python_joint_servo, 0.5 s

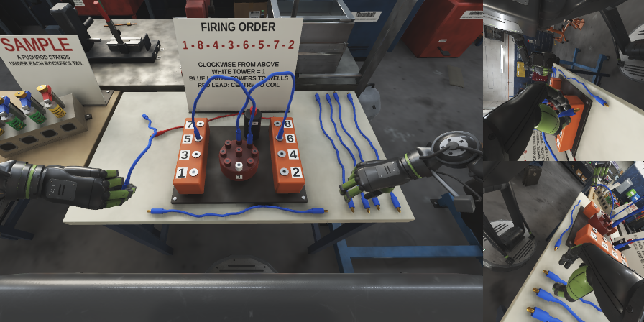R joints 61 87 -85 113 -62 56 100, 309 -320 911, 1 -1 -100, 0 100 -1, 40, tips 15 19 124, 24 74 125, 6 74 125, -10 40 66, -21 39 59. L joints 90 106 -106 132 -50 50 60, 287 272 1003, 53 -26 -80, 37 93 -6, 8, tips 13 -34 123, 25 -55 125, 7 -58 125, -10 -42 56, -22 -41 51. Torso joints 473. Base. Head 0 57. Camera 90 0 1429, 54 0 -84, 0 -100 0
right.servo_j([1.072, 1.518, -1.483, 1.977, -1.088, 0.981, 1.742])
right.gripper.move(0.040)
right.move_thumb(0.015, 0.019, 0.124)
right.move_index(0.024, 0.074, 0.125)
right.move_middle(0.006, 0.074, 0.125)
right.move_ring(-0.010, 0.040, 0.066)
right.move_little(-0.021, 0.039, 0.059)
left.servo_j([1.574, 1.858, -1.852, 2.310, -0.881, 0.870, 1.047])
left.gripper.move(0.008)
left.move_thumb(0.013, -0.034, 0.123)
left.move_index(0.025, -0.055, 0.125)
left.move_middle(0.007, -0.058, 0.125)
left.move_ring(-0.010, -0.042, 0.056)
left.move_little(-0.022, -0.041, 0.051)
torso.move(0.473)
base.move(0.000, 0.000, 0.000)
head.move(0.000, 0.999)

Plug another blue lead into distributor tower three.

right.move_index(0.024, 0.075, 0.125)
left.servo_j([1.588, 1.634, -1.893, 2.406, -0.799, 0.488, 0.886])
left.gripper.move(0.000)
left.move_thumb(0.023, -0.079, 0.096)
left.move_index(0.018, -0.032, 0.113)
left.move_middle(0.005, -0.035, 0.111)
left.move_ring(-0.010, -0.043, 0.056)
left.move_little(-0.021, -0.041, 0.052)
